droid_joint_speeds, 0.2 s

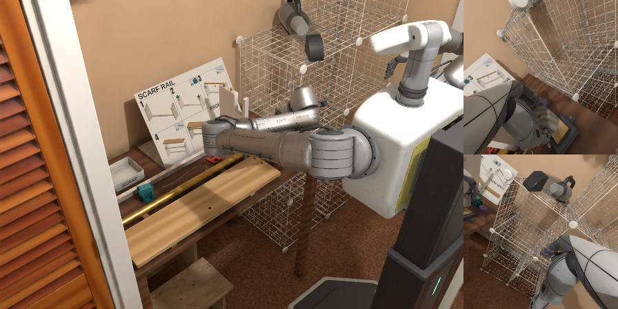R joints 35 139 -81 130 -33 6 139, 355 -512 240, 0 0 -100, 100 0 0, 104, tips 9 -10 133, 25 112 135, 7 113 135, -11 113 131. L joints 69 24 -84 118 30 -88 94, 532 -96 105, 0 0 -100, -97 26 0, 40, tips 14 -24 134, 25 -81 136, 6 -80 135, -12 -75 132. Torso joints 709. Base. Camera -406 933 1107, 61 -49 -63, -63 -77 -1

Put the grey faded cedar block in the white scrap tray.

[0.00, -0.01, -0.01, 0.00, 0.00, -0.01, 0.00, 0.00, 0.000, 0.000, 0.000, 0.000, 0.000, 0.000, 0.000, 0.000, 0.000, 0.000, 0.000, 0.000, 0.20, 0.05, 0.16, 0.15, 0.26, -0.15, 0.03, 0.76, -0.003, 0.026, 0.010, 0.005, -0.015, 0.003, 0.000, -0.010, 0.002, 0.000, 0.000, 0.000, 0.004, 0.000, 0.000, 0.00]
